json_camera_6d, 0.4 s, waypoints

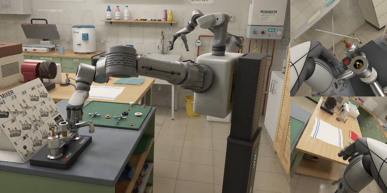R 227 -323 1905, -1 96 28, -86 -16 49, 104, tips 9 -10 133, 25 112 135, 7 113 135, -11 113 131. L -299 121 1207, 0 96 28, 17 -28 95, 15, tips 16 -35 133, 25 -66 135, 7 -66 135, -11 -47 60. Base. Camera 1464, 2 -96 -28
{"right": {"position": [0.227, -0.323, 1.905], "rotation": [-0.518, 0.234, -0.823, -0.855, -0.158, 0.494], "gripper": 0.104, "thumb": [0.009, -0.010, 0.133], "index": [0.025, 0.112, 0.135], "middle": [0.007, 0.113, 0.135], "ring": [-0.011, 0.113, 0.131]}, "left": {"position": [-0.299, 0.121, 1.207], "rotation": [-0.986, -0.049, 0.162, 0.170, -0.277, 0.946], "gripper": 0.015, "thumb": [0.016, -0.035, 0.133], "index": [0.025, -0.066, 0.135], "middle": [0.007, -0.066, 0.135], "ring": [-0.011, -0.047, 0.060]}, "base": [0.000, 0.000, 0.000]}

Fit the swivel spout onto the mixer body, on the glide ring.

{"right": {"position": [0.227, -0.323, 1.906], "rotation": [-0.518, 0.233, -0.823, -0.855, -0.159, 0.493], "gripper": 0.104, "thumb": [0.009, -0.010, 0.133], "index": [0.025, 0.112, 0.135], "middle": [0.007, 0.113, 0.135], "ring": [-0.011, 0.113, 0.131]}, "left": {"position": [-0.299, 0.132, 1.210], "rotation": [-0.986, -0.048, 0.162, 0.169, -0.277, 0.946], "gripper": 0.000, "thumb": [0.010, -0.062, 0.122], "index": [0.024, -0.053, 0.130], "middle": [0.006, -0.052, 0.128], "ring": [-0.011, -0.046, 0.060]}, "base": [0.000, 0.000, 0.000]}
